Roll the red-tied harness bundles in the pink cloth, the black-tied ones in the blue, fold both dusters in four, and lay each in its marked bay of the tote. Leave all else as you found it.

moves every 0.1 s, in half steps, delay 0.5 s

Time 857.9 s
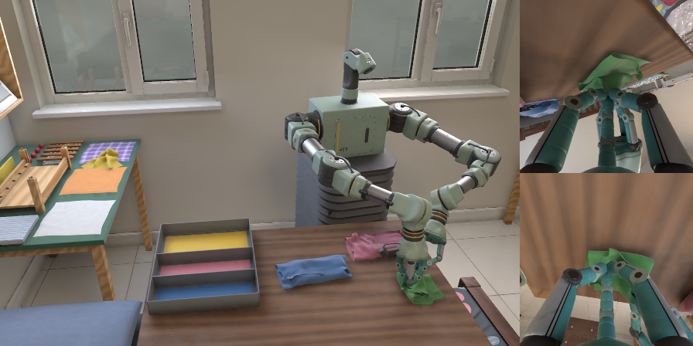C528 R608731506506599489536508593000t500493647i507504647m494504648e553665563 L622729524455562436587514452003t500513647i507497647m492499647e700681609

R502502503497500499500t500528482i468481472m534480471
R502500503496500498500i467481472m534480470
R505498504495502496500t500527482
R507498503495502496500m533479470
R508496502
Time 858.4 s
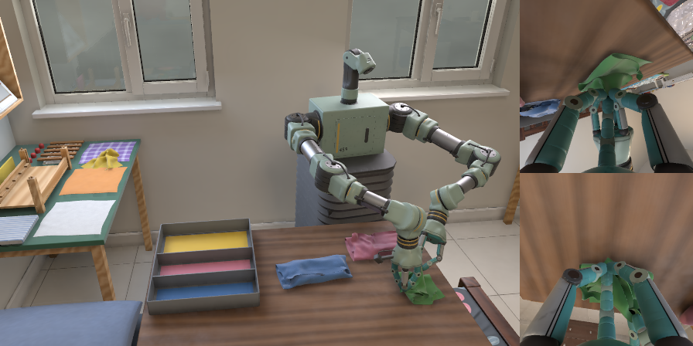C528 R606736507506599491536507593000t500495647i506503647m495504648e553668563 L622729524455562436587514452003t500513647i507497647m492499647e700681609

R511496502496500498500
R514496503496500498500t500527482
R515498502495500496500
R517498501495500496500
R519498500495500496500
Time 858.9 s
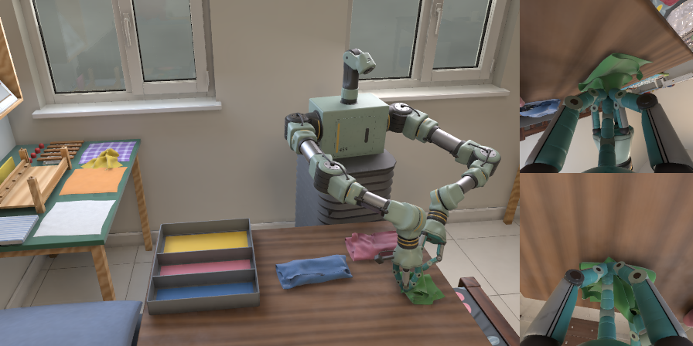C528 R608736507508599488537508593000t500495647i506503648m496504648e552669563 L622729524455562436587514452003t500513647i507497647m492499647e700681609

R521496499495500496500
R523496499
R525496498496500498500
R525498498496500498500
R523498499496500498500
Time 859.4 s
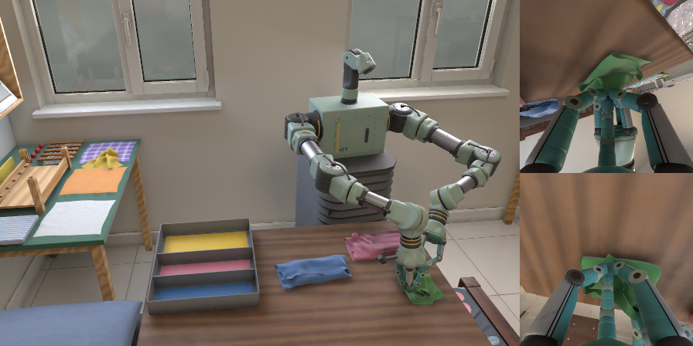C528 R611736506510598485537510592000t500496647i506504648m496505648e554669563 L622729524455562436587514452003t500513647i507497647m492499647e700681609

R521498499496500498500
R514496500496500498500
hold
hold
hold
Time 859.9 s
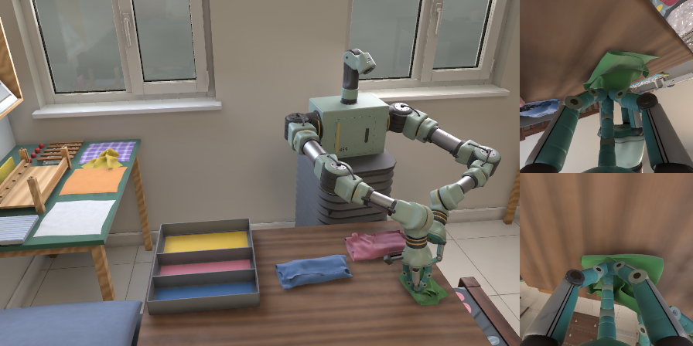C528 R616736505511598483537512592000t500496647i506504648m496505648e559670564 L622729524455562436587514452003t500513647i507497647m492499647e700681609

hold
R495484503t500526482i468481472m532479471
R495470503t500515489i478487482m522485481
R491450504503500501500t500491499i501500495m498499495
R489438505t500480500i517510499m480509500
R482436505504496502500t500483500i519512500m481510499
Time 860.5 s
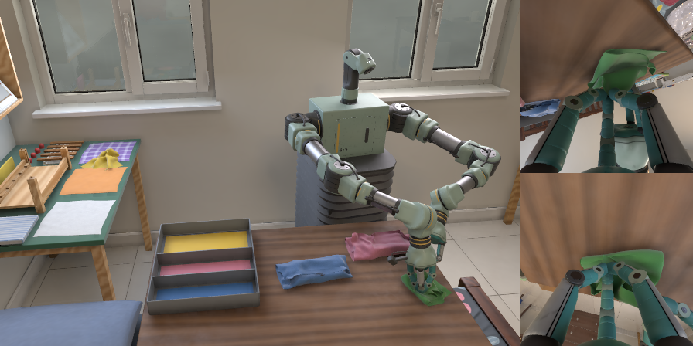C528 R618736505512598482537513592000t500496647i506504648m496505648e561670565 L622729524455562436587514452003t500513647i507497647m492499647e700681609

R476442503504492502500t500483501m483510501
R466452503506488506500t500491500
R458458501506484506500
R443464501507482507500m498501500
R433468500507480507500
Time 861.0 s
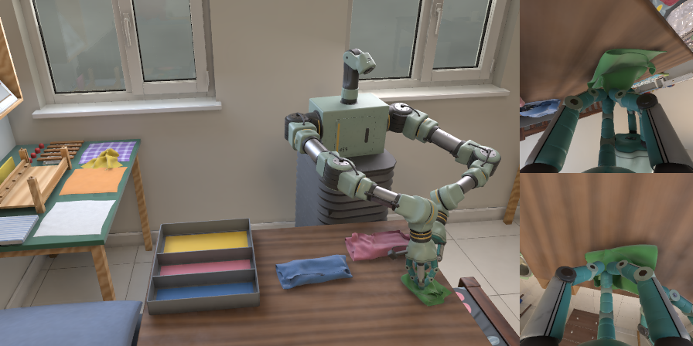C528 R617728505512598483537512592023t500480647i517509646m484509647e559665564 L622729524455562436587514452003t500513647i507497647m492499647e700681609

R422474500507480507500
R415480500507480507500
R419486500507482507500
R432490501506486506500
R457494504
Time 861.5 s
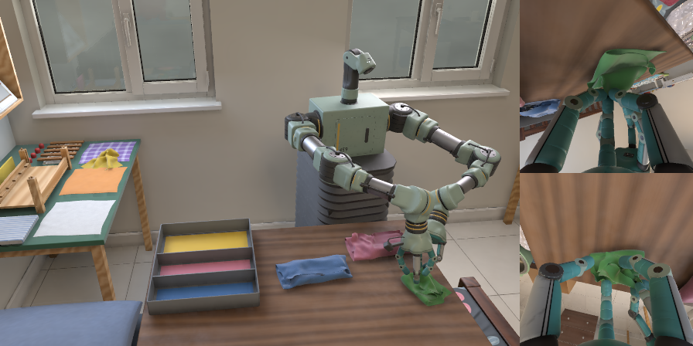C528 R609720504509599488527509596042t500471647i525515647m475514647e554659563 L622730524455562436587514452003t500513647i507497647m492499647e700681609

R476496503501496502500
hold
hold
hold
hold
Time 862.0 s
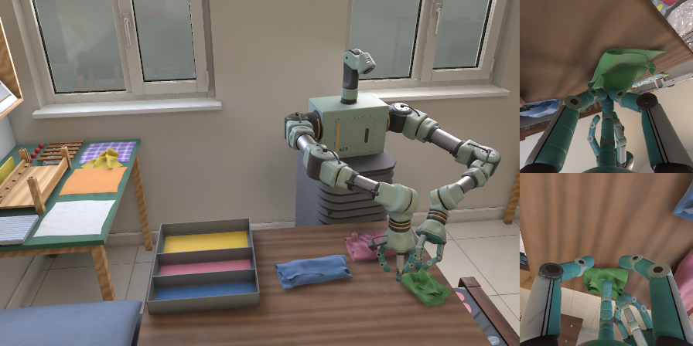C528 R595718504506600493516506599042t500471647i525515647m475515647e544656561 L622729524455562436587514452003t500513647i507497647m492499647e700681609

hold
hold
R499498503
hold
hold
R500498504
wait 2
R493496504500498500500 L495488503501500497500
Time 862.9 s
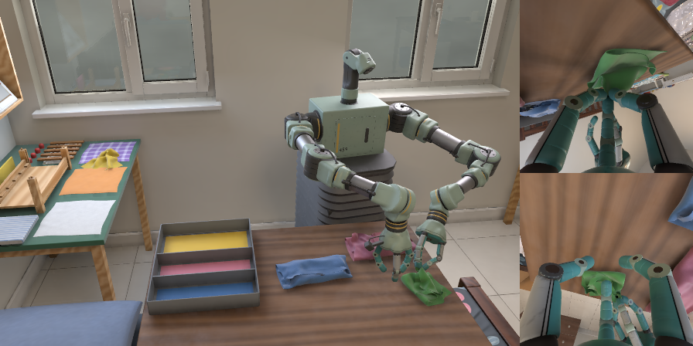C528 R594718504506600493515506599042t500471647i525515647m475515647e543656561 L622729524455562436587514452003t500513647i507497647m492499647e700681609

R488496503501496502500 L492480505502500492500
R478496502501492502500 L484466505503502486500
R472498504502490503500 L477458505504502481500
R467498504502488503500 L471456507506502480500
R467498504502488503500 L467458507507502477500
R467496504502488503500 L464470507508502476500
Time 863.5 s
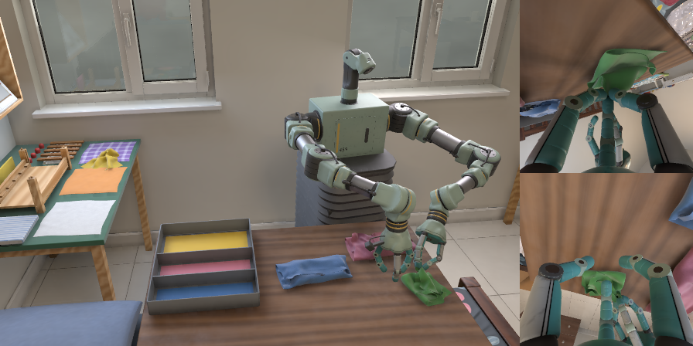C528 R594718504506600493515506599042t500471647i525515647m475515647e543656561 L622729524455563436587514452003t500513647i507497647m492499647e700680609

R469496503502490503500 L462478508508502476500
R470498505504490502500 L459488507507502477500e445454459
R472500504504490502500e496512498 L458492508505502475500
R473500506505490504500 L453494509505502475500
R473502506505490504500 L452496510505500475500
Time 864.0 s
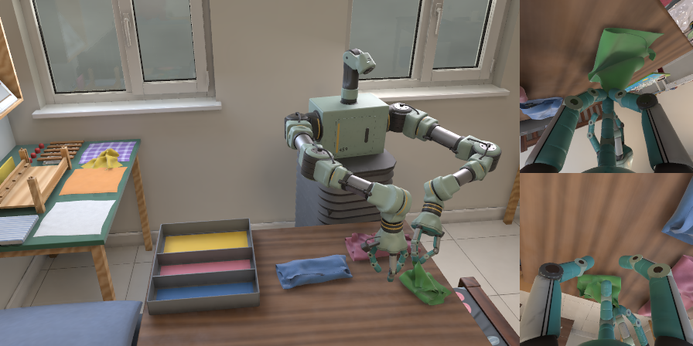C528 R589718504504600495507505600042t500471647i525515647m475515647e540656561 L617722525464571439587503451003t500513647i507497647m492499647e695670602

R474502505505490504500 L449496509507500477500
R474504505505490504500 L450496511505500478500
R477502505502492503500 L450496511505502478500
R477502505502492503500 L453498511503502479500
R479502504501494502500 L454502510503500482500
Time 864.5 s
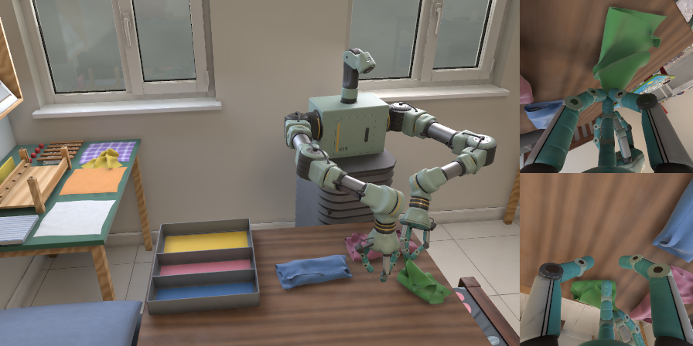C528 R583718504502600498500502600042t500471647i525515647m475515647e537656561 L609721526475578443586491450003t500513647i507496647m492499647e684661595

R479502504501494502500 L457508511502500485500
R482502505500496500500 L459514510501500487500
R483502506500496500500 L460520511501500487500
R484500505500496500500 L463524512501500487500
R484500505500494500500 L463526512502500489500
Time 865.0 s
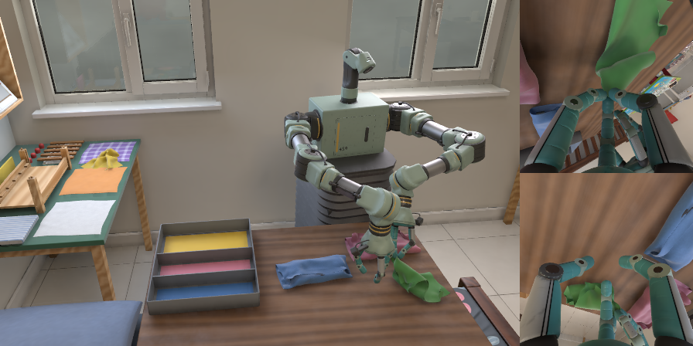C528 R579719504500600500494500600042t500471647i525515647m475515647e535656561 L600721528486583446584481449003t500513647i507496647m492499647e671656589

R488500503 L469524511501500490500
R491500504 L475520509500500493500
L485512507
hold
hold
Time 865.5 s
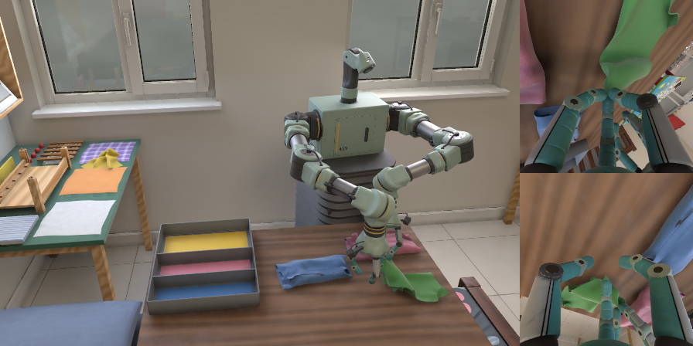C528 R575720505500600500491500600042t500471647i525515647m475515647e532656561 L593725530494584447582474449003t500513647i507496647m492499647e659655585

hold
hold
hold
L502498503
R502496503 L505498504
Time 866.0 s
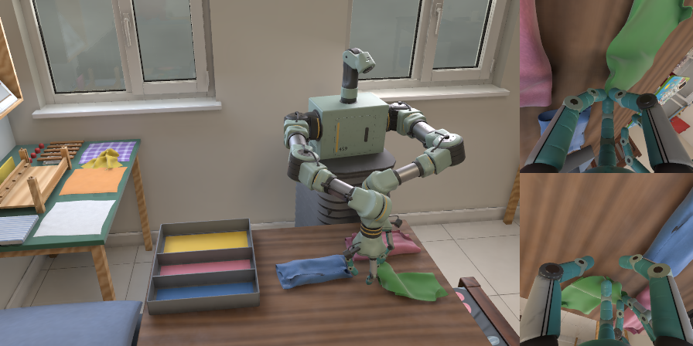C528 R574721505500600500490500599042t500471647i525515647m475515647e531656561 L589728530496585447581471449003t500513647i507496647m492499647e655657584

hold
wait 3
R502500506 L495498503e493496500
R503504508 L492502505e487498499
R502508511 L483504506e479502497
R502512511 L478506510e479508497
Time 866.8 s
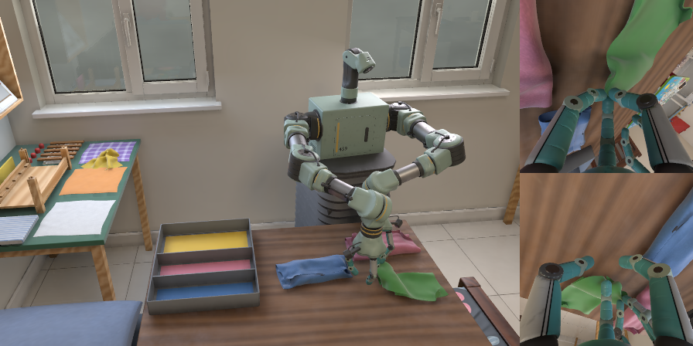C528 R574721504500600500490500599042t500471647i525515647m475515647e531656561 L590728531496585447581471449003t500513647i507496647m492499647e655657585

R503514512 L473508510e473512496
R504518514 L472512511e471516495
R504518514 L472512511e473518496
R503516512 L472510511
R503514512 L476508511
R502512511 L482506509
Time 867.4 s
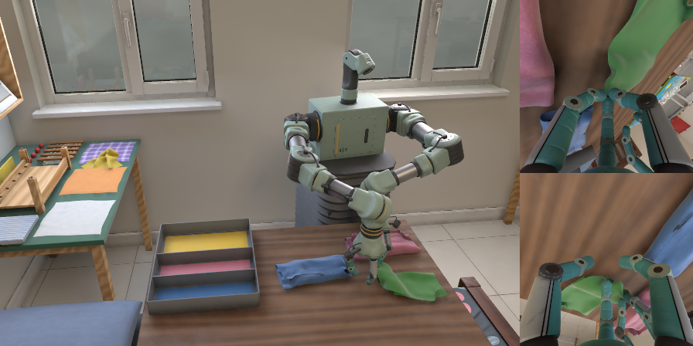C528 R574722505500600500490500599042t500471647i525515647m475515647e530658561 L587729531496585447581471449003t500513647i507496647m492499647e652656584

L490504506
hold
hold
hold
hold
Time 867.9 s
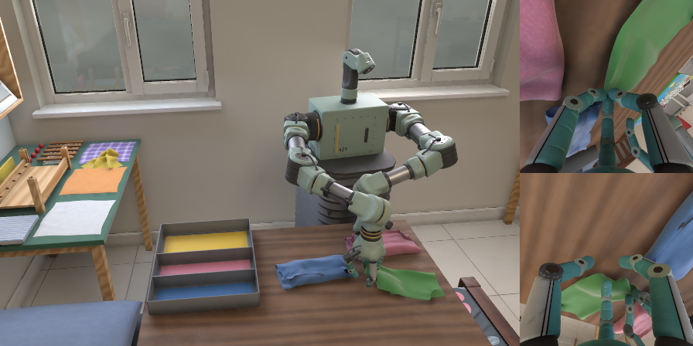C528 R575726507500600500490500599042t500471647i525515647m475515647e529660561 L582732533496585447581471449003t500513646i507496647m492499647e647659583

R499492498 L503490501
R496488491 L506482498500498500500
R493484481 L510470494501496502500
R490480473 L513462491499494503500
R487480473 L517458486500494504500
R487480475 L519460485500494504500
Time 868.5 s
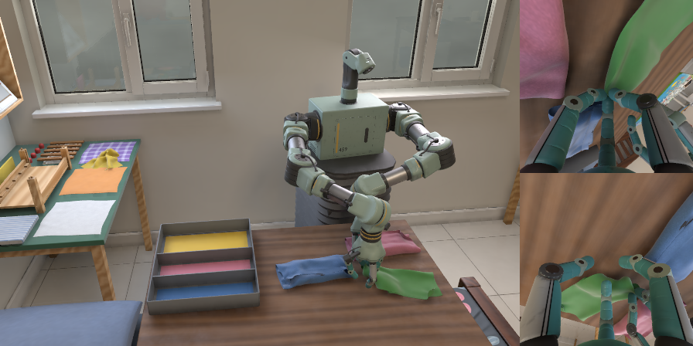C528 R575727508500600500490500599042t500471647i525515647m475515647e528660561 L581733533496585447581471449003t500513646i507496647m492499647e647659583

R485482481 L520462480500492504500
R486484485 L521466477500490507500
R486486490 L520470473500488507500
R490488495 L522474472500488507500
R492492498 L520478473500490507500
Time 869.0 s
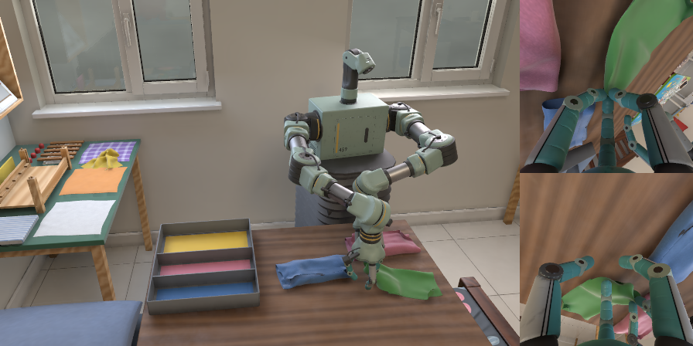C528 R573724502500600500490500599042t500471647i525515647m475515647e533659560 L583726531497585447583473452003t500513647i507496647m492499647e649656584

R494494502 L516482478499492506500
R495496503
L506494494
hold
hold
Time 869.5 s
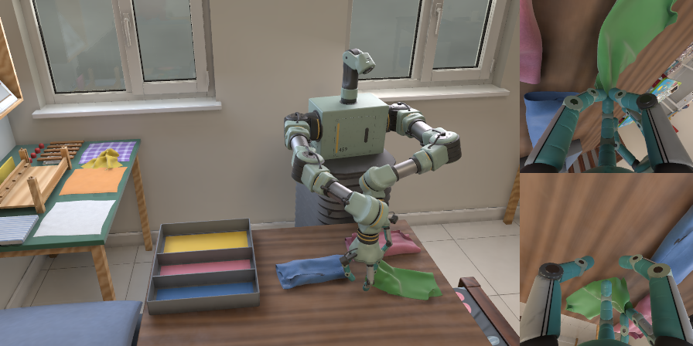C528 R570722500500600500490500599042t500471647i525515647m475515647e534658561 L587721526497585447588477458003t500513646i507496647m492498647e652654584

hold
L502498503
hold
hold
R495496503 L504490500501498502500
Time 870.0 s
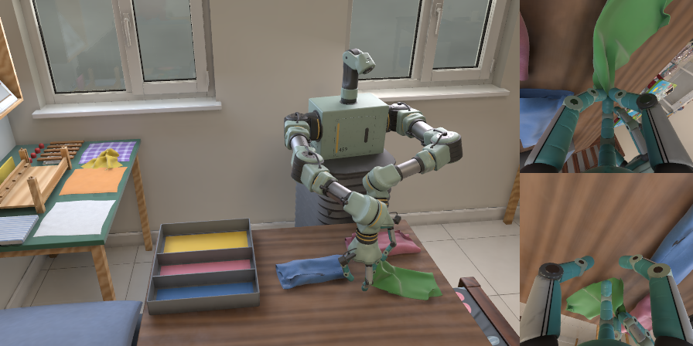C528 R570722499500600500490500599042t500471647i525515647m475515647e534658561 L588720524497584447589478459003t500513646i507496647m492498647e652654584

R488494503 L504482495502496503500
R478492502 L509472487506492506500
R471490502 L510466482507490507500
R465490501 L511468476507490507500
R465492501 L510472475507490507500
R468494502 L508480471505488508500
R469496501 L506488468504484509500
R472496501 L503494465502482511500
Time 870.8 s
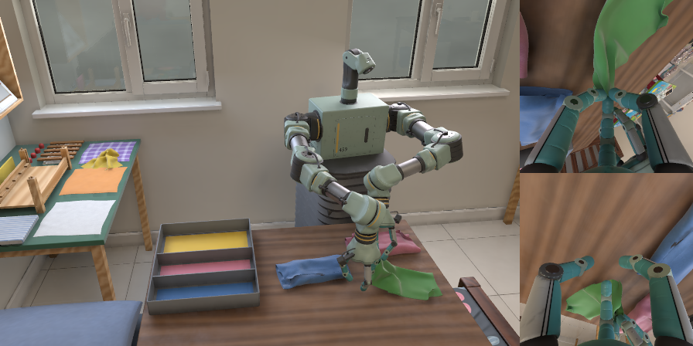C528 R567721499500600500490500599042t500471647i525515647m475515647e532658561 L589717522496586449591481462003t500513646i507496647m492498647e652653584

R472496501 L503496465500480512500
R478496502 L503496467499482510500
R482496502 L503498475498486508500
L502498485499492506500
hold
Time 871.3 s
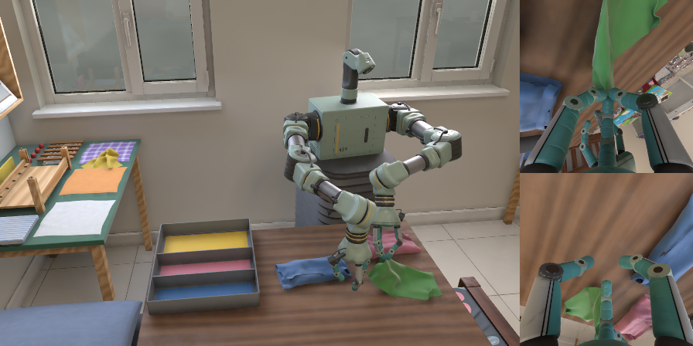C528 R561721498500600500490500599042t500471647i525515647m475515647e527657561 L590714516496587451594488470003t500513646i507496647m492498647e651653584

hold
hold
hold
hold
hold
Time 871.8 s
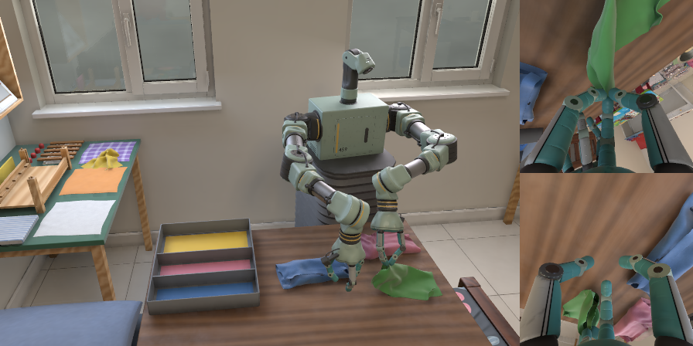C528 R558721498500600500490500599042t500471647i525515647m475515647e525657561 L590714511496587451597492478003t500513646i507497647m492498647e648655584

hold
hold
R503496505 L502500506
R504496507 L500506512
R510496508 L500514519499502498500
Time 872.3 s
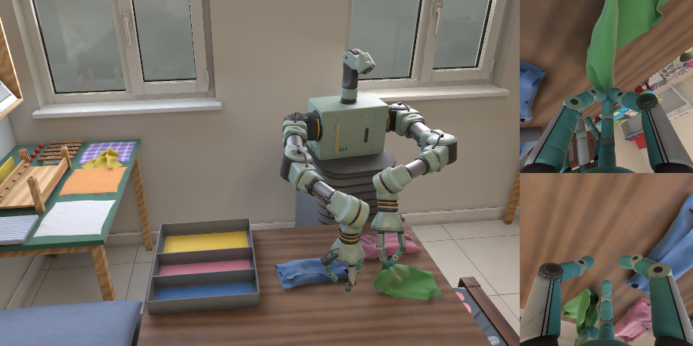C528 R557720498500600500490500599042t500471647i525515647m475515647e525657561 L590714511495587451597493478003t500513646i507497647m492498647e648655584

R514498510 L499520524
R516498511 L499524529498504497500
R519498511 L498524530498504497500
R520496513 L499524532498504497500
R520496513 L499524532498504497500
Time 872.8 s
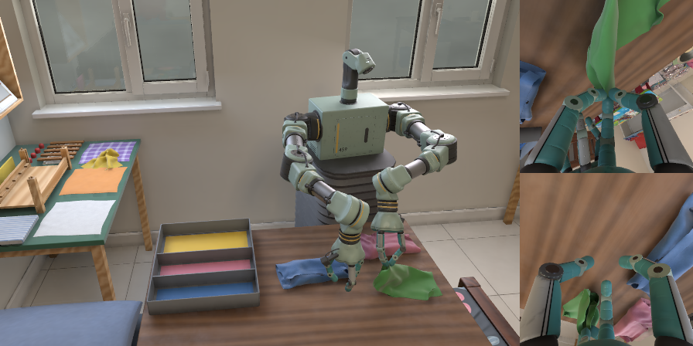C528 R558720498500600500490500599042t500471647i525515647m475515647e525657561 L590715511495587451597493478003t500513646i507497647m492498647e649656584

R522496512 L499524532498506497500
R522498512 L497524533497510495500
R523502514 L496524531497512492500
R524504515 L496524531497512492500e500504500
R525506517 L496524531497512492500
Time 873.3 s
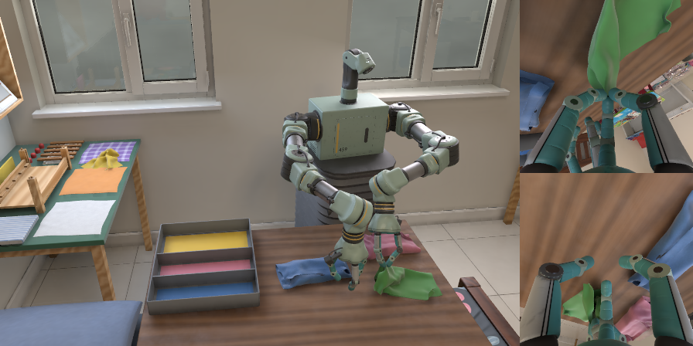C528 R561721499500600500490500599042t500471647i525515647m475515647e526657561 L590720516496586450597490476003t500513646i507497647m492498647e651658584

R527508516 L496522534496512493500
R528508518 L496520534496512493500
R528510518 L496520534497512492500
R528510518 L496518534497512492500
R528512518 L494516535499512491500
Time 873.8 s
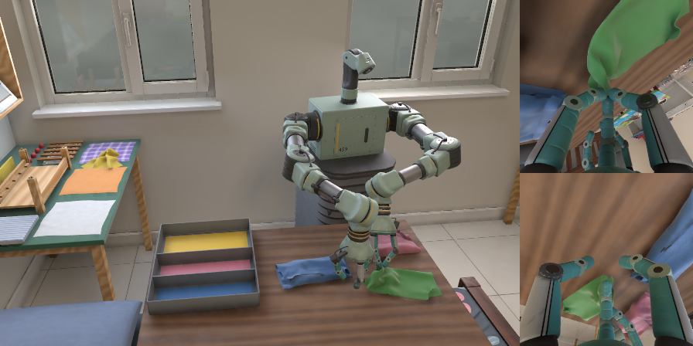C528 R565721501500600500490500599042t500471647i525515647m475515647e527657561 L589726522496586448594485469003t500513646i507496647m492498647e652659584

R528512518 L493516538499512491500
R528514518 L495512537500512493500
R525512517 L494510532498510494500
R519510514 L496508527500508496500
R512506511
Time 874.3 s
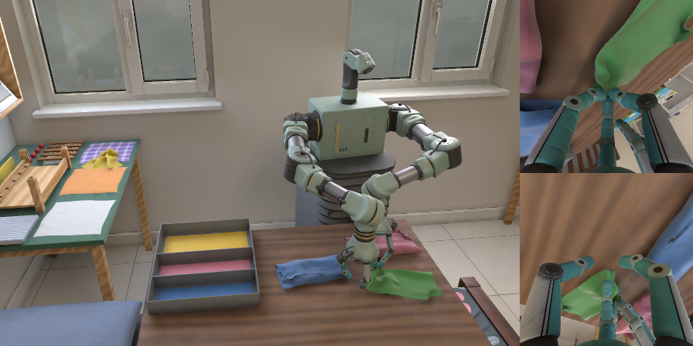C528 R570724504500600500490500599042t500471647i525515647m475515647e528658561 L588729528496585447591481463003t500513646i507496647m492498647e653659584

hold
hold
hold
hold
hold
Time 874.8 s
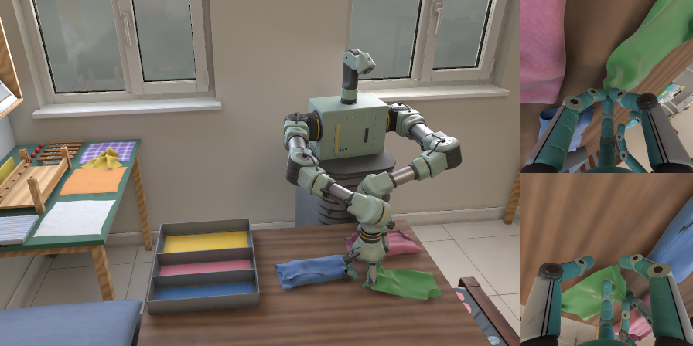C528 R575726506500600500490500599042t500471647i525515647m475515647e530660561 L587732533497585447587476457003t500513646i507496647m492498647e652659584

R500496504500506500500t500502499i497498499m503498499
R500498504500514500500t500508497i490494496m510494496
R503500508500526500500t500503499i496498499m504498499
R505502511500536500500t500508497i490494496m510494496 L502496503
R506506517500542500500t500499501i500500501m500500501
R508510521500546500500t500505499i493496498m507496498
R511516524500548500500t500496503i506504503m494504503
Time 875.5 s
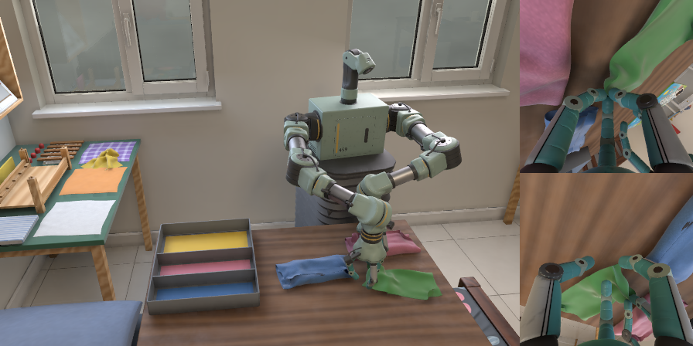C528 R575727507500600500494500600031t500475645i520512645m480511645e530660561 L586733534497585447587476456003t500513646i507496647m492498647e652659584

R514524526498546501500i506503502
R518536531500536500500
R519548533500524500500t500498500
R514546526500514500500
R511538517m499500500
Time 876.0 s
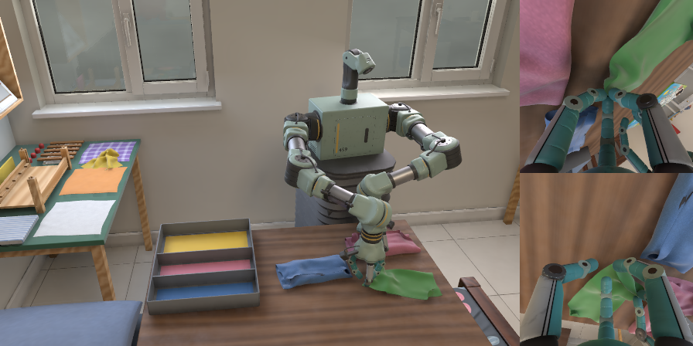C528 R576729509500600500519500598022t500479645i516509644m485509644e528662561 L586732534497585447587476456003t500513646i507496647m492498647e652659584

R504526509
R503516505
hold
hold
R499500503
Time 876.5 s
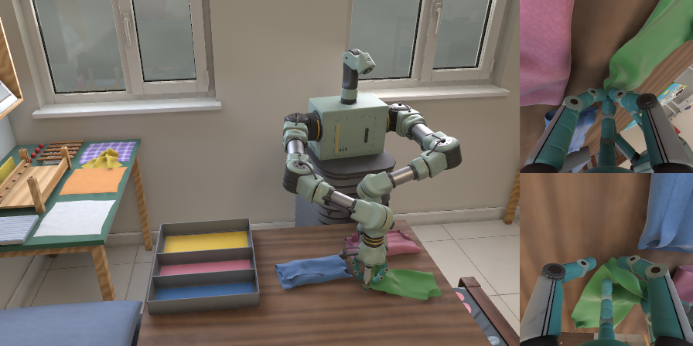C528 R579737514500600500536500593035t500474646i522513646m478513646e527667561 L586732534497585447587476456003t500513646i507496647m492498647e652659584

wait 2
Rt500504500i496498500m503498500
hold
Rt500504500
Rt500504500i496498500m503498500
Rt500504500i496498500m503498500
Rt500504500
